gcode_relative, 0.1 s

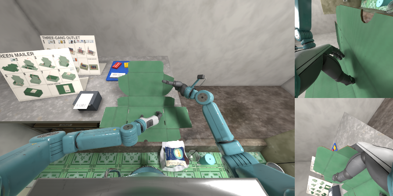R 567 -96 1021, 28 95 14, 79 -14 -59, 77, tips 15 1 124, 21 92 126, 4 94 125. L 432 -15 865, 79 8 -61, -14 99 -5, 78, tips 13 0 124, 19 -93 125, 4 -93 125. Base. Head 0 50. Camera 132 0 1392, 64 0 -77, 0 -100 0

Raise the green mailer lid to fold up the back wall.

T1 G91 G1 X-21.2 Y0.3 Z9.1 A-1.2 B-6.2 C1.6 S75.8
T1 M100 (middle) 0.0 -1.3 0.0
T2 G91 G1 X0.0 Y0.0 Z0.0 A0.0 B0.0 C0.0 S77.3
T2 M100 (thumb) 0.9 0.1 0.2
T2 M100 (index) 1.8 -0.4 0.4
